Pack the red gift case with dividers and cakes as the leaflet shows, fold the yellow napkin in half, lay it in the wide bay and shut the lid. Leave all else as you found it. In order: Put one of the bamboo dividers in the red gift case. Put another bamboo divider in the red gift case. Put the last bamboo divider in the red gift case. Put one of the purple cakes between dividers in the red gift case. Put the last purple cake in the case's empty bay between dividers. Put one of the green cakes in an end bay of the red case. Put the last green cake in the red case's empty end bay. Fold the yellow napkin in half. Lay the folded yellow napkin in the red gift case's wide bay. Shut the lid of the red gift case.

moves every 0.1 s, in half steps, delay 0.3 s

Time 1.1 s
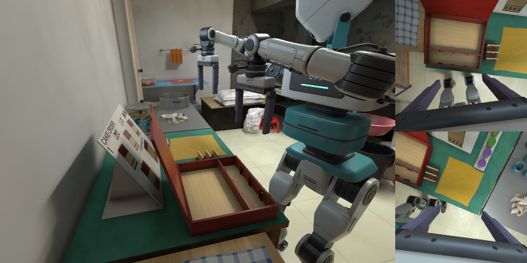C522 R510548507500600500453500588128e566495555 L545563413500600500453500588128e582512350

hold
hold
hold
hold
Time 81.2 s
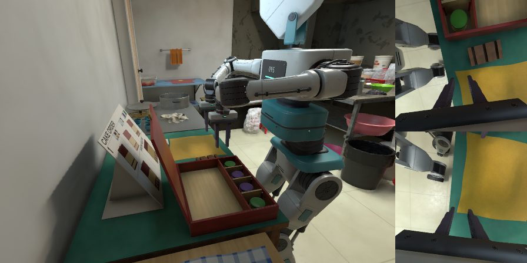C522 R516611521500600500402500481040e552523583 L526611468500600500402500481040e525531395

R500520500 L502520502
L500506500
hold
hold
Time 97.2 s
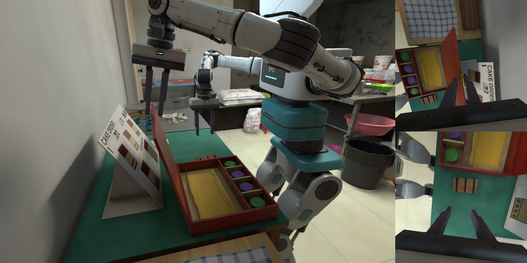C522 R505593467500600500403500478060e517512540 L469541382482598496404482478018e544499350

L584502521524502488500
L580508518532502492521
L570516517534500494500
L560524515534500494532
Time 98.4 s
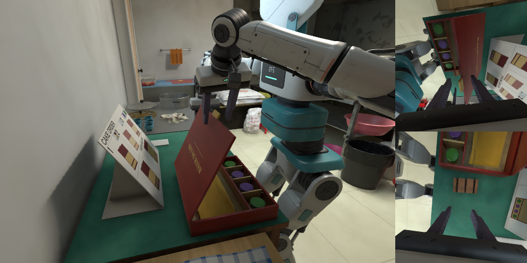C522 R505594467500600500403500478060e517512540 L515553392494585553403507477060e585519320

L555566512528498511500
R500500500 L551570511522498516500
L545570510508500524500
L537570507495500530500e567494514
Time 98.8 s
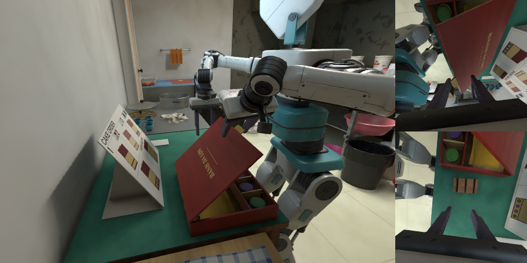C522 R505593467500600500403500478060e517512540 L529565396487568572403506477060e610522318

L531570506492500533500e556498516
L526570505492500535500
L520568504490500533500
L514560502491502529500
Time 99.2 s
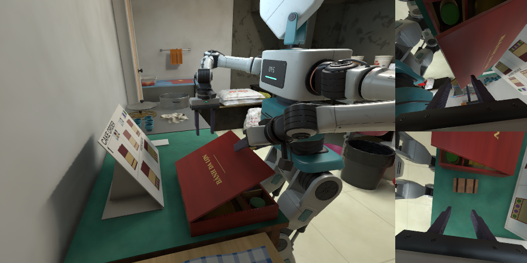C522 R505593467500600500403500478060e517512540 L539581398474561575403488477060e626521322

L508550501492502521500
L506540499495500517500
L502530498496500513500
L500522498496500509500
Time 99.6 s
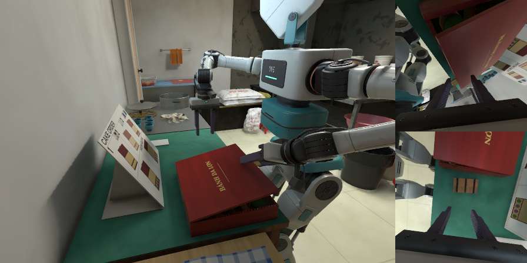C522 R505593467500600500403500478060e517512540 L543596399459557572410462479060e630521323

L500516500499500506500
L500510500499502504500
L498508500
L498508500498500502500
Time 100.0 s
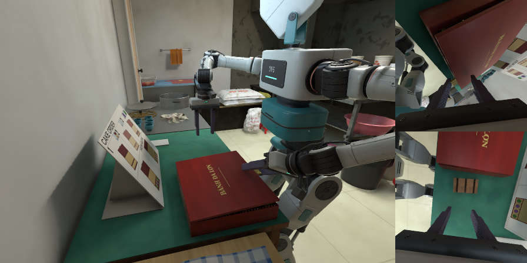C522 R505593467500600500403500478060e517512540 L544601399455555570413455479060e630523323

L498506498497498504500
L498506498499500504500
L498508500499500504500
L498508500e494500497
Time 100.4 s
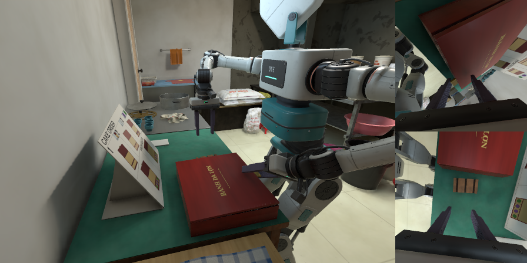C522 R505593467500600500403500478060e517512540 L544603399454555570414453480060e630524323

L500508500500500502500e494502499
L502506498500500502500e504502501
L510494488e525496509
L521482475e545488518
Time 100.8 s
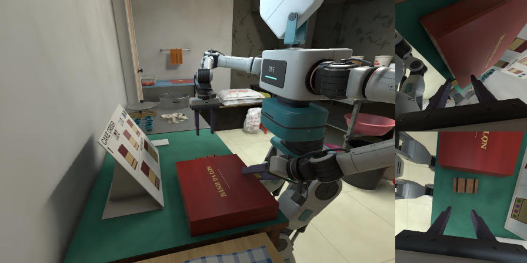C522 R505593467500600500403500478060e517512540 L544605399453554570415451480060e629525323

Re500500500 L529472463e562480529
L535464453
L534458449
L528454448
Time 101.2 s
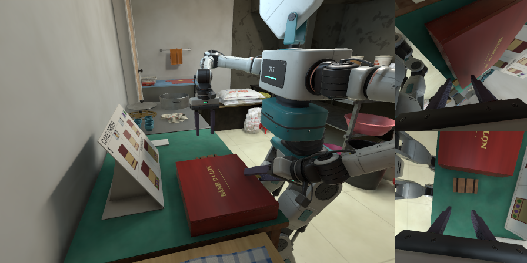C522 R505593467500600500403500478060e517512540 L547603395452554570416450480060e638522327

L521456453
L511462463
L504478480
L501494494
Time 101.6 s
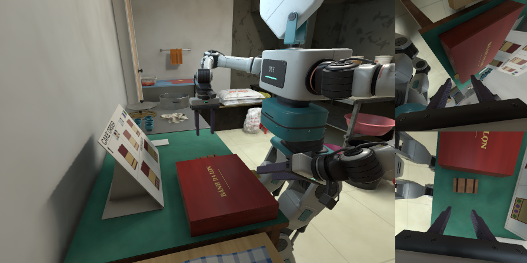C522 R505593467500600500403500478060e517512540 L554593383452554570415450481060e651517336

hold
hold
hold
hold
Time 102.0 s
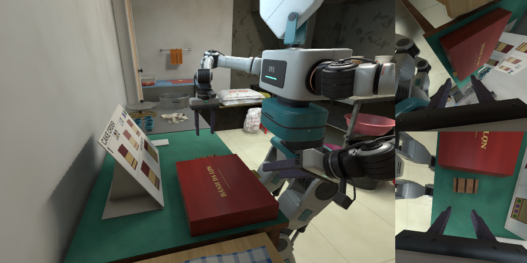C522 R505593467500600500403500478060e517512540 L555589380453554570415450481060e653517337

hold
hold
hold
hold
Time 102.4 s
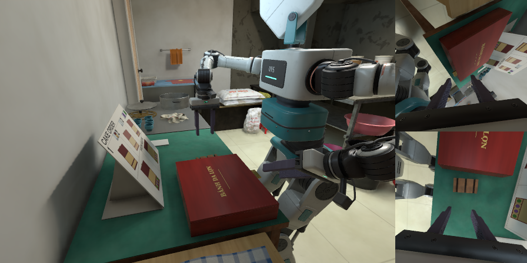C522 R505593467500600500403500478060e517512540 L555589380452554570415450480060e653517337

hold
hold
hold
hold
